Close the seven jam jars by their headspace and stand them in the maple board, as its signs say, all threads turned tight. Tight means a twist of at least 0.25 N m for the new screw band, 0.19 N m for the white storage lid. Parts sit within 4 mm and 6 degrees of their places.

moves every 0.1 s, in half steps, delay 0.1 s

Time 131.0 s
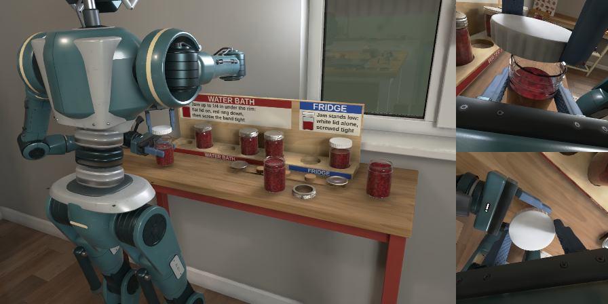C521 R432601572500600500594500535071e500541537 L440619565591517463462500408067e332598539

hold
hold
R501502497
R502506495
R502508492
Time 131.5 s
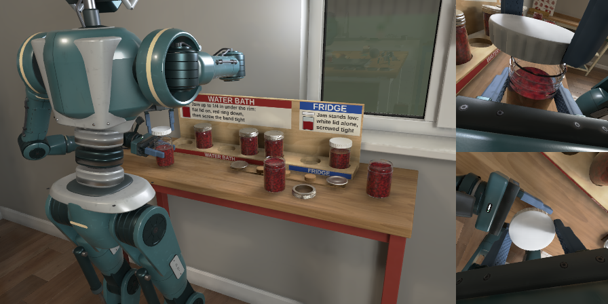C521 R432602572500600500594500535071e500541537 L440620565591517462461500408067e332598539

R504506491
R504506491
R502508492
R502508492
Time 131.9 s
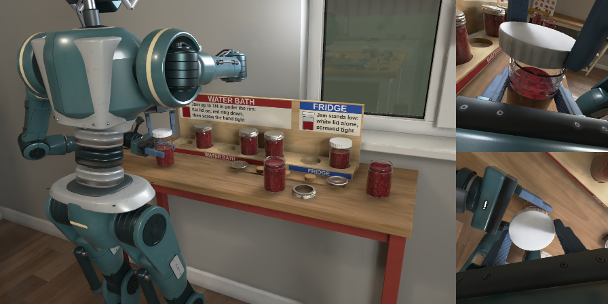C521 R433603570500600500594500535071e501542536 L440620565591518462461500408067e332598539

R502508492
R503508494
R502508495
R501508497
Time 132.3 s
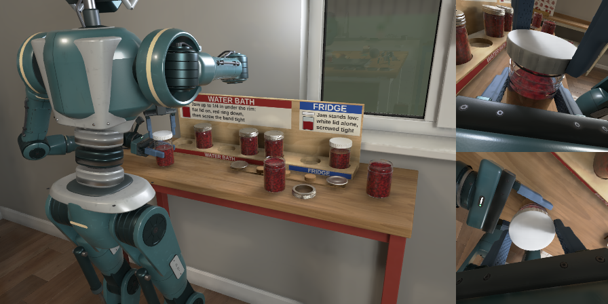C521 R434605568500600500594500535071e502543536 L440620565591518462461500408067e332598539

R500508500
R500510500
R500510500
R500508500
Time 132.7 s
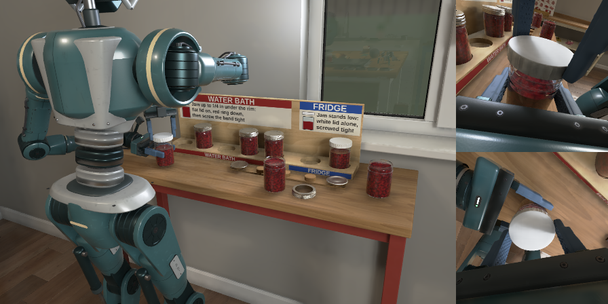C521 R434607568500600500594500535071e502544536 L440620565591518462461500408067e332598539

R500506500500508500500 L500498500500498500500
R500504500500532500500 L501498502498496501500
R500504500500562500500e501514497 L501496502500492500500
R500504500499588498500 L501496502499488498500
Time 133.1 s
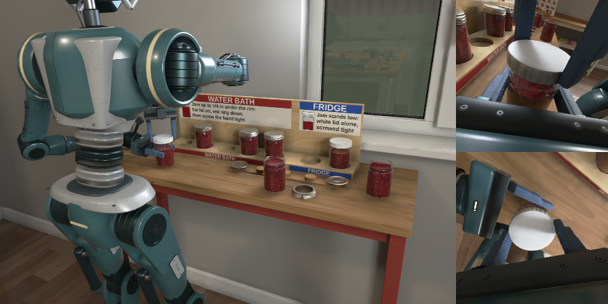C521 R434608568500600500598500519071e502546535 L441620565592518464463500407067e332598538

R501504497499604498500 L501496502499486498500
R502504499501612497500 L501496502500486500500
R502504499501614497500e499524494 L499496503500486500500
R502504499499612498500 L499496503500486500500
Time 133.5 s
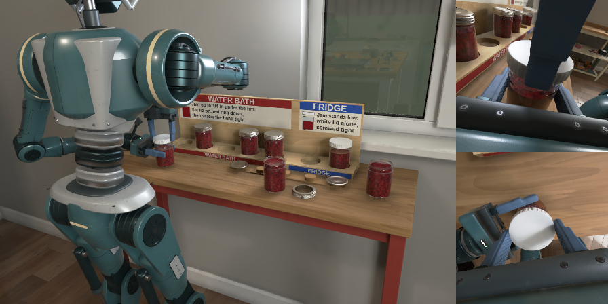C521 R434609568500600500589500455071e502548535 L441620565594517472472500404068e330598535

R502506499499612498500 L499498503500486500500
R502506499499614498500 L501498502500486500500
R502504499498614496500 L501498502500486500500
R502504499498612496500 L499496503502486499500
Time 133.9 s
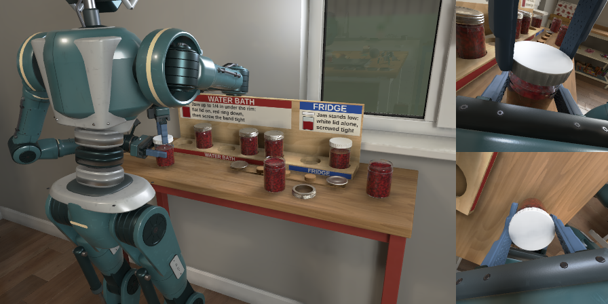C521 R434609568499600500526500403071e502553533 L441620566597518482482500402067e329598530

R502506499499612498500 L499498503502486499500
R502504499499614498500 L499498503502486499500
R502504499499614498500 L499496503502486499500
R501504497497612499500e493532490 L498496501502486499500
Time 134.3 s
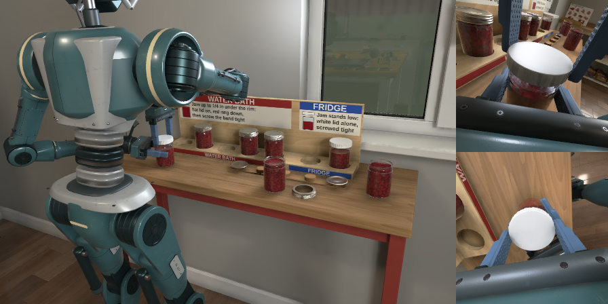C521 R434609568500600501445500416071e501556532 L441620566598518493493499400067e328598526

R504504498497612499500 L498496501502486499500
R502506499497614499500 L501498502501486497500
R502506499498614496500 L501498502501486497500
R502504499498612496500 L498496501502486499500
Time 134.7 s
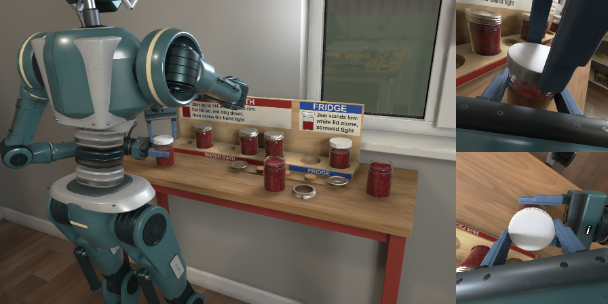C521 R434609568499600500401499485071e500562530 L441620567598518504504500400068e327598521

R502504499499612498500e498510496 L498496501500486500500
R502504499499614498500 L499498503500486500500
R502504499499614498500e500500500 L499498503500486500500
R502504499499612498500 L498496501500486500500
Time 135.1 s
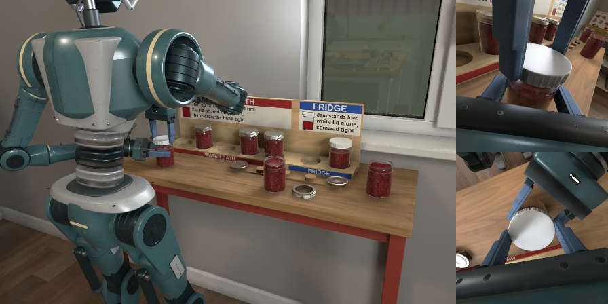C521 R434609568499600500422500563071e499566529 L441620568597518514515500401067e327598517

R502504499499612498500 L498496501500486500500
R502506499498610496500 L498498501502486499500e501498484
R503506501500592496510 L498496501501488497500
R503504501501550497508 L498496501
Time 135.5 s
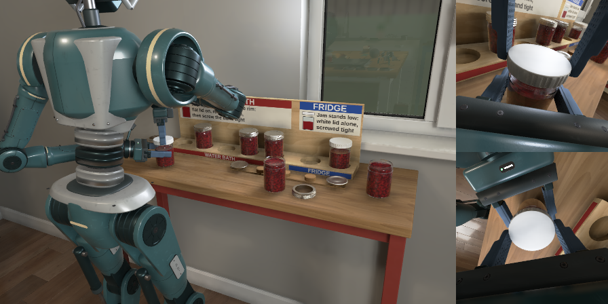C521 R433610568499600500494500600071e497569528 L441620568595518525525500403067e327597513

R503504501500516500500 L500496500500498500500
R500500500
R500498500500488500500
R500498500500456500500
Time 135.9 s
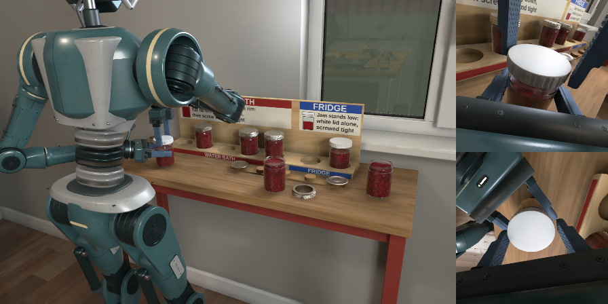C521 R434610568500600500516500599079e496571527 L441620568594517528528500404067e327597512

R500500500500430500500
R500500500500420500500
R500498500501420502500
R499500498501420502500
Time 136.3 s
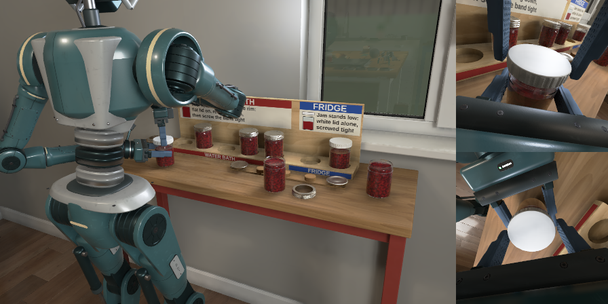C521 R434610568500600500465500594079e499566529 L441620568595518528528500404067e327597512

R500500500500432500482
R500500500500462500500
hold
R499500498
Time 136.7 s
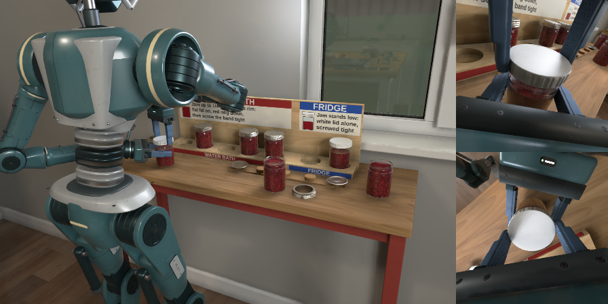C521 R434610568500600500432500573072e499564530 L441620568595518528528500404067e327597512

R499500498500510500500
R499500498500534500500 L498498501500496500500
R500500500500548500500 L498498501500492500500
R500500500500542500500
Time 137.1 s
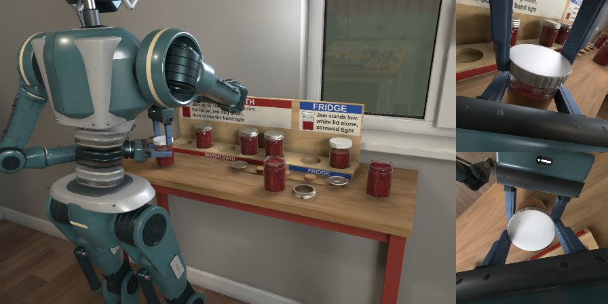C521 R434610568500600500440500580071e499564530 L441620568594518528529500404067e327597511

R500500500500528500500 L500500500500496500500
R500502500500516500500 L500500500500496500500
R500500500500508500500 L500500500
hold
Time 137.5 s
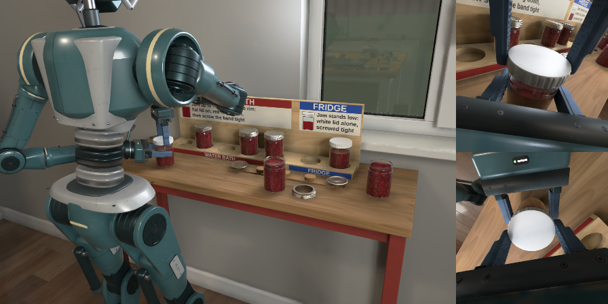C521 R434610568500600500459500591071e499566529 L441620568594518531531500405067e327597510

R498500501
hold
hold
L500500500500498500514
hold
